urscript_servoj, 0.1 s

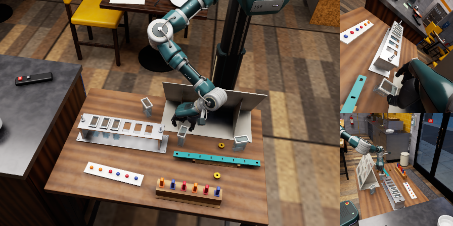R joints 47 58 -75 93 52 -104 158, 418 -382 113, -1 0 -100, -51 -86 0, 34, tips 15 13 124, 15 80 126, 6 44 74, -10 40 66, -21 39 60. Torso joints 879. Base. Camera 1177 -608 1099, -64 14 -75, 18 98 4
servoj([0.8204, 1.0131, -1.3112, 1.6303, 0.9048, -1.8190, 2.7564])
rq_move(166)
set_thumb([0.015, 0.013, 0.124])
set_index([0.015, 0.080, 0.126])
set_middle([0.006, 0.044, 0.074])
set_ring([-0.010, 0.040, 0.066])
set_little([-0.021, 0.039, 0.060])
set_torso([0.879])
set_base([0.000, 0.000, 0.0000])

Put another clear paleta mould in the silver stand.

servoj([0.8141, 1.0035, -1.3114, 1.6205, 0.9021, -1.8132, 2.7627])
set_ring([-0.010, 0.040, 0.065])
set_little([-0.021, 0.039, 0.059])
set_base([0.000, 0.000, -0.0001])
